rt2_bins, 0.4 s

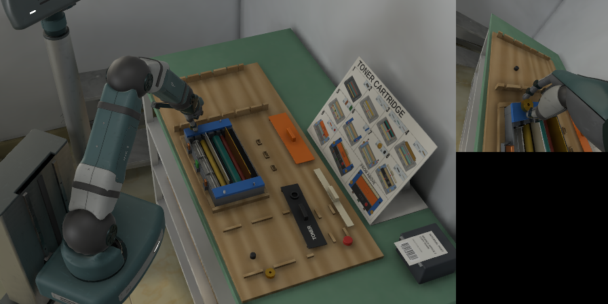R 0 620 82, 0 0 -100, -7 100 0, 3, tips 3 34 125, 28 59 125, 6 45 69. Base. Camera 675 -641 1386, -29 65 -71, 92 40 0

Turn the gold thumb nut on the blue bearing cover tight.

0 128 128 128 128 128 128 255 131 129 125 126 128 127 128 128 128 128 128 128
